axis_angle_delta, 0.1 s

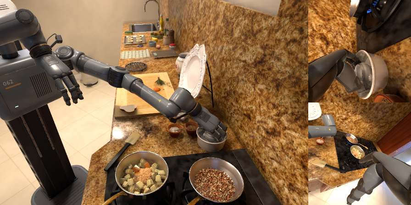R 438 20 304, 0 0 -100, 100 0 0, 96, tips 17 -13 122, 29 106 124, 6 107 125, -18 107 121. L 821 408 48, 10 54 -84, -99 17 0, 56, tips 17 -11 124, 27 -85 125, 6 -83 125, -15 -78 121. Camera 1058 -253 640, -54 64 -54, 78 63 -4

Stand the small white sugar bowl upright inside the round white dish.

right position: 0.0 0.0 0.0
left position: 0.0 0.0 0.0; rotation: -0.10 0.98 0.17 0.1; gripper: 5.4; thumb: 0.0 0.1 0.0; index: 0.0 -0.1 0.0; middle: 0.0 -0.1 0.0; ring: 0.0 -0.1 0.0
